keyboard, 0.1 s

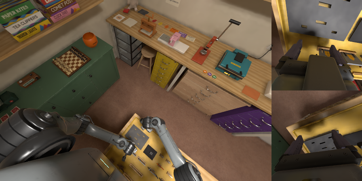R 84 938 76, 0 100 0, 65 0 -76, 94. L -45 993 -80, 0 100 0, 78 0 -63, 93. Base. Head 39 66. Camera 1054, 0 91 41, 100 0 0

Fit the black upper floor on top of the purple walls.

R> a4 f13 s5 q3
